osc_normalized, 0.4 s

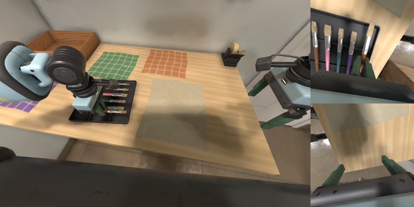R 420 -299 143, 0 0 -100, 100 -9 0, 110. L 416 235 53, 0 0 -100, -100 -4 0, 10. Base. Head 5 55. Camera 208 6 429, 57 5 -82, 9 -100 0

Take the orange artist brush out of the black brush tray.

[0.000, 0.000, 0.000, 0.000, 0.000, 0.000, -1.00, -0.021, -0.357, 0.029, -0.012, 0.001, -0.047, 0.85, 0.000, 0.000, 0.000, 0.000, 0.000]
